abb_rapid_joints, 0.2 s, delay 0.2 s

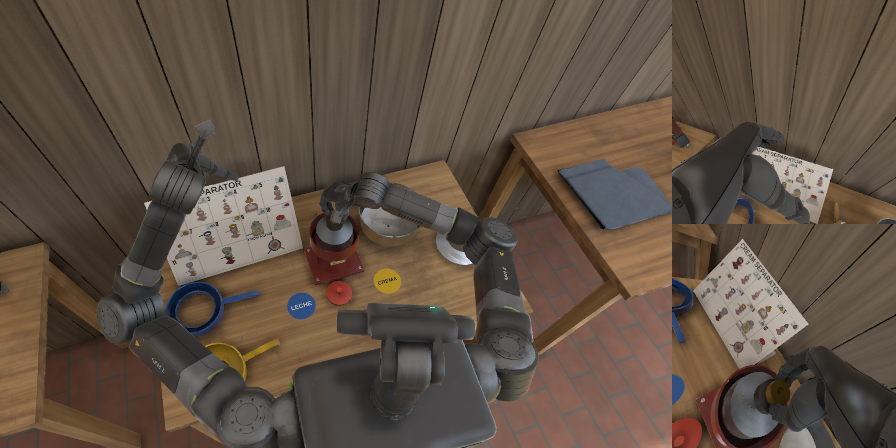R joints 69 27 -69 90 55 -67 27, 549 -41 1016, 0 1 -100, 84 54 0, 28, tips 14 22 124, 24 66 126, 7 65 126, -10 43 56, -22 42 51. L joints 80 40 -31 107 50 -108 90, 521 232 1335, 41 -49 -77, -76 -64 0, 96, tips 15 12 123, 21 -106 124, 4 -106 125, -13 -107 122, -28 -104 102. Torso joints 378. Base. Camera -122 126 2040, 52 -13 -84, -23 -97 1
T_ROB_R: MoveAbsJ [69.2,27.0,-68.8,90.4,54.9,-67.2,27.3], vmax, fine, tool0;
T_ROB_R: g_MoveTo 28.2;
T_ROB_R: Set_thumb [14.4,22.1,124.4];
T_ROB_R: Set_index [24.1,65.9,125.6];
T_ROB_R: Set_middle [6.6,64.7,125.8];
T_ROB_R: Set_ring [-10.3,42.9,55.8];
T_ROB_R: Set_little [-22.0,42.2,51.1];
T_ROB_L: MoveAbsJ [80.3,40.5,-30.6,107.3,50.4,-107.8,90.2], vmax, fine, tool0;
T_ROB_L: g_MoveTo 96.0;
T_ROB_L: Set_thumb [15.0,12.0,123.1];
T_ROB_L: Set_index [21.1,-105.6,124.2];
T_ROB_L: Set_middle [4.0,-106.2,125.3];
T_ROB_L: Set_ring [-12.5,-106.9,121.5];
T_ROB_L: Set_little [-28.1,-104.4,102.2];
Set_torso [377.6];
Set_base [0.0,0.0,0.0];

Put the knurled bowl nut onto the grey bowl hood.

T_ROB_R: MoveAbsJ [69.1,26.9,-68.7,90.3,54.9,-67.1,27.2], vmax, fine, tool0;
T_ROB_R: g_MoveTo 33.8;
T_ROB_R: Set_thumb [14.8,18.7,124.7];
T_ROB_R: Set_index [24.2,69.2,125.9];
T_ROB_R: Set_middle [6.7,67.8,126.2];
T_ROB_R: Set_ring [-10.5,42.3,56.1];
T_ROB_R: Set_little [-21.6,42.2,51.2];
Set_base [-0.1,0.2,0.0];
